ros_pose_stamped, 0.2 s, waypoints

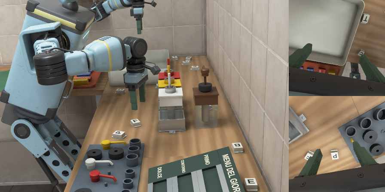R 397 -398 168, 1 0 -100, -33 -95 0, 72. L 383 404 291, 0 0 -100, -2 -100 0, 110. Base. Camera 481 -1792 684, -4 94 -33, 100 2 -6
right_pose: {position: {x: 0.3970, y: -0.3982, z: 0.1678}, orientation: {x: -0.986, y: 0.165, z: -0.004, w: 0.002}}
right_gripper: {position: 0.0717}
left_pose: {position: {x: 0.3833, y: 0.4041, z: 0.2913}, orientation: {x: 1.000, y: -0.008, z: -0.002, w: 0.002}}
left_gripper: {position: 0.1098}
base: {forward: 0.0000, left: 0.0000, turn_left: 0.000}

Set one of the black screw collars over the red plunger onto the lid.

right_pose: {position: {x: 0.3702, y: -0.4345, z: 0.1428}, orientation: {x: -0.981, y: 0.195, z: 0.001, w: -0.003}}
left_pose: {position: {x: 0.3830, y: 0.4040, z: 0.2911}, orientation: {x: 1.000, y: -0.008, z: -0.002, w: 0.001}}
base: {forward: -0.0002, left: -0.0001, turn_left: 0.000}
